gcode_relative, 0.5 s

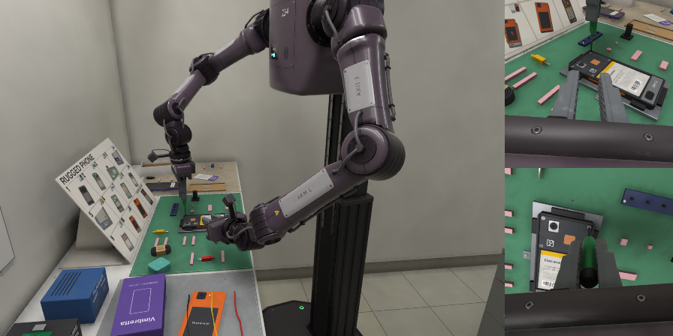R 410 -175 102, 1 0 -100, 8 -100 0, 14. L 354 6 90, 31 -93 -21, -95 -31 0, 20. Base. Camera 504 862 562, -30 -89 -34, -95 32 0

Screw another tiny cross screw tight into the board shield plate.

T1 G91 G1 X0.7 Y-2.3 Z0.0 A0.0 B0.3 C-19.6 S0.0
